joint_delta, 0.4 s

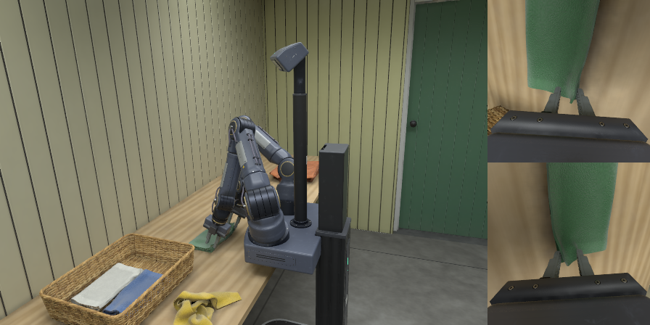R joints 6 54 19 138 -129 48 42, 351 -127 839, 37 -1 -93, 93 -1 37, 30. L joints -60 66 -38 133 -18 -19 -34, 359 77 839, 37 -1 -93, -93 1 -37, 30. Torso joints 570. Base. Camera -362 1303 1612, 39 -88 -28, -92 -39 -5

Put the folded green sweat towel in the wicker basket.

R485467502515589449450500 L523441537515468572501500 B500500500
